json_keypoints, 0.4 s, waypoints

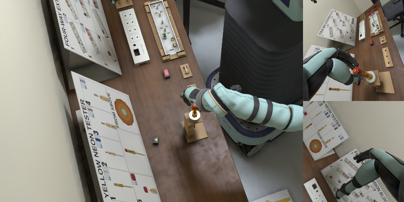R 518 -180 1167, 0 0 -100, 100 0 0, 81, tips 13 -10 103, 18 89 104, 3 90 105. L 524 175 997, -1 1 -100, -25 97 1, 19, tips 12 -24 104, 20 -55 105, 5 -56 106. Base. Camera 922 690 2380, -19 -39 -90, -82 56 -7
{"right": {"points": [518.2, -179.7, 1287.4, 467.7, -179.7, 1167.5, 568.3, -179.7, 1167.3], "thumb": [12.6, -10.3, 103.3], "index": [17.8, 89.0, 104.3], "middle": [3.4, 89.6, 105.3]}, "left": {"points": [525.2, 173.1, 1116.7, 519.5, 193.5, 997.0, 529.4, 155.6, 996.5], "thumb": [12.4, -23.7, 104.3], "index": [19.9, -54.8, 104.6], "middle": [5.1, -55.9, 105.7]}, "base": [0.0, 0.0, 0.000]}

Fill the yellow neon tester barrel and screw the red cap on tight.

{"right": {"points": [518.1, -179.9, 1287.3, 467.6, -179.8, 1167.4, 568.2, -179.9, 1167.2]}, "left": {"points": [525.3, 174.1, 1116.6, 505.1, 183.0, 996.8, 543.3, 165.4, 996.5], "thumb": [12.5, -21.6, 104.3], "index": [19.8, -55.6, 104.6], "middle": [5.2, -56.6, 105.6]}, "base": [-0.1, -0.2, 0.001]}
